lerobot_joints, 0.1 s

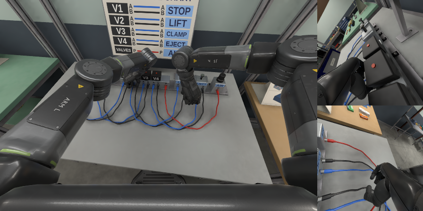R joints 96 24 -110 86 -76 97 17, 440 -146 950, 15 14 -98, -72 -67 -21, 9, tips 18 30 106, 18 65 108, 6 43 74, -10 40 66, -22 39 59. L joints 84 -2 -114 32 -100 98 -55, 577 156 893, -11 0 -99, 3 -100 0, 0, tips 13 -41 107, 18 -56 110, 6 -46 62, -10 -43 56, -23 -42 51. Torso joints 344. Base. Head 0 54. Camera 65 0 1426, 58 0 -81, 0 -100 0
{"right_j1.pos": 96.4, "right_j2.pos": 23.5, "right_j3.pos": -110.0, "right_j4.pos": 86.4, "right_j5.pos": -75.7, "right_j6.pos": 96.7, "right_j7.pos": 17.3, "right_grip.pos": 9, "right_thumb_x.pos": 17.7, "right_thumb_y.pos": 29.9, "right_thumb_z.pos": 106.4, "right_index_x.pos": 17.9, "right_index_y.pos": 64.5, "right_index_z.pos": 107.6, "right_middle_x.pos": 6.0, "right_middle_y.pos": 43.1, "right_middle_z.pos": 74.2, "right_ring_x.pos": -10.1, "right_ring_y.pos": 40.2, "right_ring_z.pos": 65.8, "right_little_x.pos": -21.6, "right_little_y.pos": 39.5, "right_little_z.pos": 59.3, "left_j1.pos": 83.6, "left_j2.pos": -2.4, "left_j3.pos": -114.3, "left_j4.pos": 31.6, "left_j5.pos": -99.8, "left_j6.pos": 98.2, "left_j7.pos": -55.2, "left_grip.pos": 0, "left_thumb_x.pos": 13.5, "left_thumb_y.pos": -40.5, "left_thumb_z.pos": 107.2, "left_index_x.pos": 18.3, "left_index_y.pos": -55.5, "left_index_z.pos": 110.2, "left_middle_x.pos": 6.5, "left_middle_y.pos": -45.7, "left_middle_z.pos": 62.4, "left_ring_x.pos": -10.2, "left_ring_y.pos": -43.5, "left_ring_z.pos": 56.0, "left_little_x.pos": -22.6, "left_little_y.pos": -42.4, "left_little_z.pos": 50.9, "t1.pos": 343.9, "forward.pos": 0.0, "left.pos": 0.0, "turn_left.pos": 0.0, "pan.pos": -0.1, "tilt.pos": 54.1}

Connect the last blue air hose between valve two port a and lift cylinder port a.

{"right_j1.pos": 96.3, "right_j2.pos": 23.5, "right_j3.pos": -110.0, "right_j4.pos": 86.0, "right_j5.pos": -75.7, "right_j6.pos": 96.7, "right_j7.pos": 17.1, "right_grip.pos": 9, "right_thumb_x.pos": 17.6, "right_thumb_y.pos": 29.5, "right_thumb_z.pos": 106.9, "right_index_x.pos": 17.9, "right_index_y.pos": 64.7, "right_index_z.pos": 107.4, "right_middle_x.pos": 6.0, "right_middle_y.pos": 43.2, "right_middle_z.pos": 74.3, "right_ring_x.pos": -10.2, "right_ring_y.pos": 40.3, "right_ring_z.pos": 65.9, "right_little_x.pos": -21.1, "right_little_y.pos": 39.4, "right_little_z.pos": 58.4, "left_j1.pos": 83.7, "left_j2.pos": -2.3, "left_j3.pos": -114.3, "left_j4.pos": 32.1, "left_j5.pos": -100.1, "left_j6.pos": 97.8, "left_j7.pos": -55.1, "left_grip.pos": 0, "left_thumb_x.pos": 21.4, "left_thumb_y.pos": -64.4, "left_thumb_z.pos": 88.2, "left_index_x.pos": 24.4, "left_index_y.pos": -29.8, "left_index_z.pos": 88.8, "left_middle_x.pos": 6.5, "left_middle_y.pos": -45.7, "left_middle_z.pos": 62.5, "left_ring_x.pos": -10.3, "left_ring_y.pos": -43.5, "left_ring_z.pos": 56.0, "left_little_x.pos": -22.3, "left_little_y.pos": -42.4, "left_little_z.pos": 50.9, "t1.pos": 343.8, "forward.pos": 0.0, "left.pos": 0.0, "turn_left.pos": 0.0, "pan.pos": -0.2, "tilt.pos": 54.0}
